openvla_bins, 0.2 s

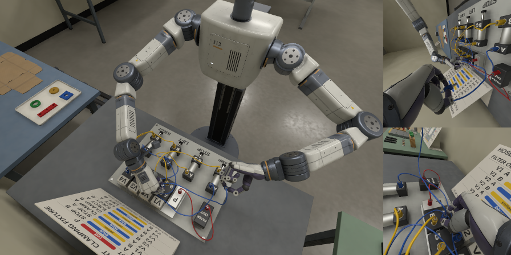R -123 245 819, 31 47 83, 34 76 -56, 2, tips 17 34 124, 16 56 126, 7 45 63, -11 43 55, -22 42 51. L 106 201 645, -63 77 9, 69 61 -39, 3, tips 18 -33 107, 18 -56 109, 7 -45 62, -10 -43 55, -22 -42 51. Base. Camera 897, 3 -57 -82

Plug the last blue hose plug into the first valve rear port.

126 132 124 128 128 128 0 128 128 128 128 128 128 128 128 128 128 128 128 128 128 128 128 128 128 128 128 128 0 128 128 128 128 128 128 128 128 128 128 128 128 128 128 128 128 128 128
